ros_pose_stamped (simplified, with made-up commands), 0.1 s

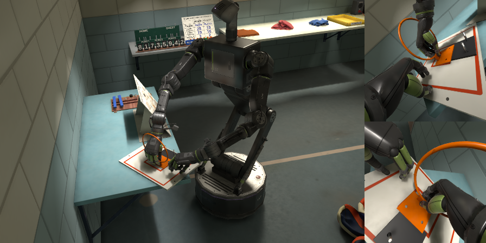R 644 14 740, -11 0 -99, 94 33 -11, 0, tips 18 42 124, 22 58 126, 5 54 125, -12 50 121, -28 52 109. L 631 137 739, 26 -32 -91, -57 71 -41, 29, tips 15 -25 125, 24 -69 125, 6 -70 125, -10 -40 66, -22 -39 59. Base. Camera 1428 1037 1724, -59 -62 -51, -70 71 -6
right_pose: {position: {x: 0.6440, y: 0.0142, z: 0.7400}, orientation: {x: -0.577, y: -0.815, z: 0.034, w: 0.045}}
right_gripper: {position: 0.0000}
right_thumb: {thumb_x: 0.0178, thumb_y: 0.0419, thumb_z: 0.1242}
right_index: {index_x: 0.0225, index_y: 0.0584, index_z: 0.1257}
right_middle: {middle_x: 0.0050, middle_y: 0.0544, middle_z: 0.1247}
right_ring: {ring_x: -0.0124, ring_y: 0.0503, ring_z: 0.1210}
right_little: {little_x: -0.0280, little_y: 0.0522, little_z: 0.1093}
left_pose: {position: {x: 0.6308, y: 0.1368, z: 0.7393}, orientation: {x: -0.325, y: 0.922, z: -0.198, w: 0.072}}
left_gripper: {position: 0.0295}
left_thumb: {thumb_x: 0.0151, thumb_y: -0.0249, thumb_z: 0.1247}
left_index: {index_x: 0.0240, index_y: -0.0693, index_z: 0.1253}
left_middle: {middle_x: 0.0065, middle_y: -0.0695, middle_z: 0.1250}
left_ring: {ring_x: -0.0100, ring_y: -0.0403, ring_z: 0.0657}
left_little: {little_x: -0.0216, little_y: -0.0390, little_z: 0.0595}
base: {forward: 0.0000, left: 0.0000, turn_left: 0.000}

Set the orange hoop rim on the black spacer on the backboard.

right_pose: {position: {x: 0.6426, y: 0.0142, z: 0.7539}, orientation: {x: -0.581, y: -0.813, z: 0.028, w: 0.034}}
right_gripper: {position: 0.0004}
right_thumb: {thumb_x: 0.0187, thumb_y: 0.0800, thumb_z: 0.1012}
right_index: {index_x: 0.0197, index_y: 0.0349, index_z: 0.1147}
right_middle: {middle_x: 0.0050, middle_y: 0.0430, middle_z: 0.1189}
right_ring: {ring_x: -0.0119, ring_y: 0.0468, ring_z: 0.1193}
right_little: {little_x: -0.0279, little_y: 0.0526, little_z: 0.1093}
left_pose: {position: {x: 0.6282, y: 0.1384, z: 0.7294}, orientation: {x: -0.324, y: 0.923, z: -0.195, w: 0.071}}
left_gripper: {position: 0.0454}
left_thumb: {thumb_x: 0.0129, thumb_y: -0.0096, thumb_z: 0.1257}
left_index: {index_x: 0.0240, index_y: -0.0695, index_z: 0.1253}
left_middle: {middle_x: 0.0064, middle_y: -0.0697, middle_z: 0.1251}
left_ring: {ring_x: -0.0101, ring_y: -0.0404, ring_z: 0.0658}
left_little: {little_x: -0.0213, little_y: -0.0391, little_z: 0.0595}
